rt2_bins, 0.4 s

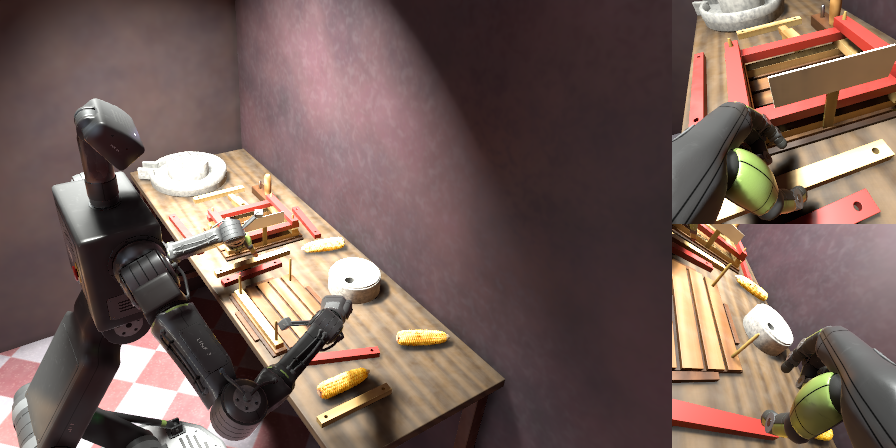R 479 -253 156, 34 21 -92, 55 75 37, 30, tips 15 16 124, 15 78 125, 6 44 74, -10 40 66, -21 39 60. L 494 282 61, 48 0 -88, 1 -100 1, 30, tips 15 -16 124, 15 -78 125, 6 -44 74, -10 -40 66, -21 -39 60. Base. Camera -165 -1171 1175, 48 70 -53, 84 -54 5

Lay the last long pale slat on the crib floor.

0 128 128 128 128 128 128 175 128 128 128 128 128 128 128 128 128 128 128 128 128 128 128 130 128 102 130 128 128 174 128 128 128 128 128 128 128 128 128 128 128 128 128 128 128 128 128 128
